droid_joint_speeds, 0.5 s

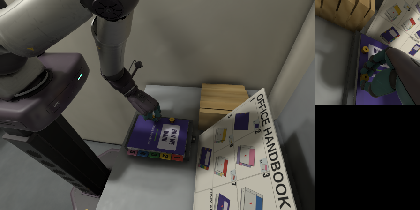R joints 0 72 36 132 47 -74 -15, 349 134 65, 1 1 -100, 94 -33 0, 12, tips 14 32 124, 24 58 125, 7 60 125, -10 43 56, -22 41 51. Torso joints 800. Base. Camera 535 -268 586, -25 64 -72, 97 22 -13

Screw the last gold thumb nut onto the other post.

[0.12, 0.24, 0.39, -0.65, 1.27, -0.31, 0.83, 1.00, 0.000, 0.000, 0.000, 0.000, 0.000, 0.000, 0.000, 0.000, 0.000, 0.000, 0.000, 0.000, 0.000, 0.000, 0.000, 0.000, 0.000, 0.000, 0.000]
